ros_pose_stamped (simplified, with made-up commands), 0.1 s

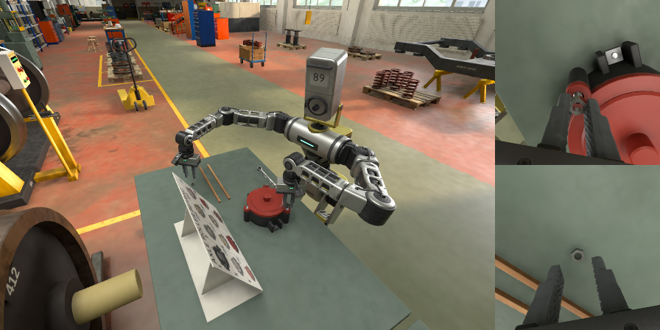R 544 -352 68, 0 0 -100, 64 -77 0, 32. L 336 116 104, 0 0 -100, 72 -69 0, 16. Base. Camera 888 539 774, -51 -64 -58, -78 62 0
right_pose: {position: {x: 0.5435, y: -0.3516, z: 0.0677}, orientation: {x: 0.940, y: 0.342, z: -0.001, w: 0.002}}
right_gripper: {position: 0.0316}
left_pose: {position: {x: 0.3356, y: 0.1162, z: 0.1035}, orientation: {x: -0.920, y: -0.391, z: 0.000, w: 0.001}}
left_gripper: {position: 0.0164}
base: {forward: 0.0000, left: 0.0000, turn_left: 0.000}

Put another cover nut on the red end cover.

left_pose: {position: {x: 0.3357, y: 0.1161, z: 0.0951}, orientation: {x: -0.920, y: -0.391, z: -0.001, w: 0.001}}
left_gripper: {position: 0.0132}
